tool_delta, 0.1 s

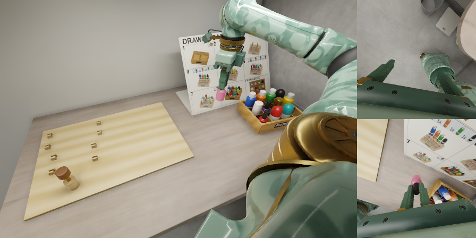R 153 295 506, 0 100 0, 50 0 87, 15. L -398 288 -173, -1 100 0, 75 1 66, 110. Base. Head -52 42. Camera 1285, 0 67 74, 100 0 0

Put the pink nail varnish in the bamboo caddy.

R449525498500499500486 L500500500 B500500500
